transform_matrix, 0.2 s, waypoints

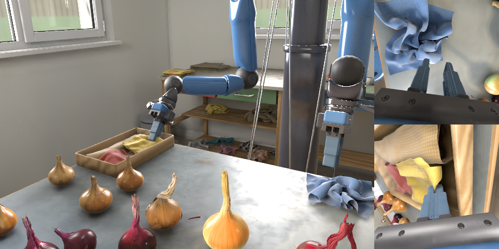R 449 -351 37, 64 4 -77, -77 -4 -64, 3. L 461 265 102, 28 0 -96, 96 0 28, 29. Base. Camera 1262 435 452, -75 -58 -31, -60 80 -3
right matrix: 0.058 -0.765 0.641 0.449 -0.998 -0.039 0.043 -0.351 -0.008 -0.642 -0.766 0.037; gripper: 0.003
left matrix: -0.004 0.961 0.275 0.461 1.000 0.004 0.002 0.265 0.001 0.275 -0.961 0.102; gripper: 0.029
base: 0.000 0.000 0.000

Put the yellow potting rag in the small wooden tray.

right matrix: 0.058 -0.765 0.642 0.450 -0.998 -0.040 0.043 -0.351 -0.007 -0.643 -0.766 0.037; gripper: 0.018
